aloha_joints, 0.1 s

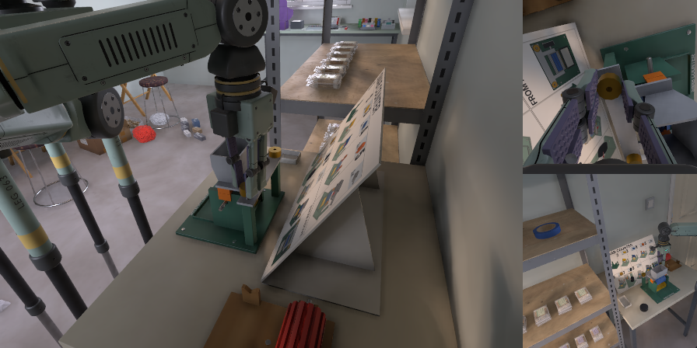R joints 73 107 -70 126 -65 96 -17, 578 -32 156, 0 0 -100, -96 27 0, 25. Torso joints 618. Base. Camera 753 -410 435, -30 78 -54, 94 33 -5
[1.266, 1.861, -1.216, 2.198, -1.130, 1.672, -0.293, 0.21, 0.618, 0.000, 0.000, 0.000]

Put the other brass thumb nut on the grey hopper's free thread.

[1.265, 1.863, -1.213, 2.197, -1.127, 1.673, -0.292, 0.16, 0.618, 0.000, 0.000, 0.000]
